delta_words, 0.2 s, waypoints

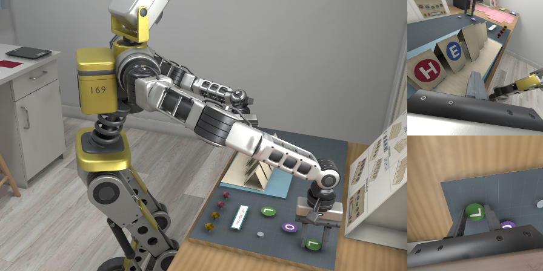R 312 784 985, 0 100 0, -98 0 21, 41. L 171 766 1505, 7 47 -88, -100 0 -8, 0. Base. Camera 817, 1 44 90, 100 -3 0

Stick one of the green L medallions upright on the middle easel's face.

R left 4 up 22 away 5 tipaway 0 close 5 L right 0 B500500500
